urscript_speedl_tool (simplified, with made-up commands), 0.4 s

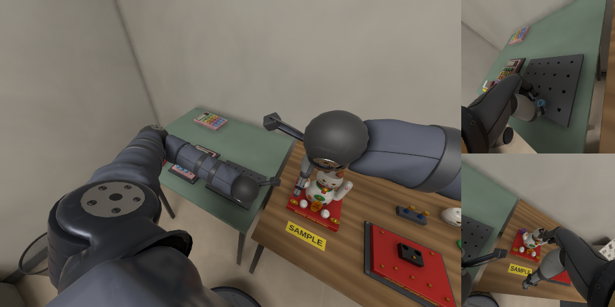R 195 331 258, 0 100 0, 67 0 74, 96, tips 15 -12 123, 21 106 124, 4 106 125, -13 107 122, -28 104 102. L 27 562 360, -1 100 3, 24 3 -97, 5, tips 15 -31 125, 16 -59 126, 7 -43 72, -10 -41 64, -21 -39 58. Base. Camera 601, 0 69 72, 100 0 0

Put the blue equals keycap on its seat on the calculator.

right: speedl(in_tool([0.000, 0.000, 0.000, 0.00, 0.00, 0.00]), a=5)
right: rq_move(0)
right: set_thumb([0.000, 0.000, 0.000])
right: set_index([0.000, 0.000, 0.000])
right: set_middle([0.000, 0.000, 0.000])
right: set_ring([0.000, 0.000, 0.000])
right: set_little([0.000, 0.000, 0.000])
left: speedl(in_tool([-0.046, -0.043, -0.044, 0.00, 0.01, 0.52]), a=5)
left: rq_move(255)
left: set_thumb([0.002, -0.005, -0.001])
left: set_index([0.001, -0.003, 0.001])
left: set_middle([0.000, 0.000, -0.009])
left: set_ring([0.000, 0.000, -0.006])
left: set_little([0.000, -0.003, -0.004])
set_base([0.000, 0.000, 0.000])
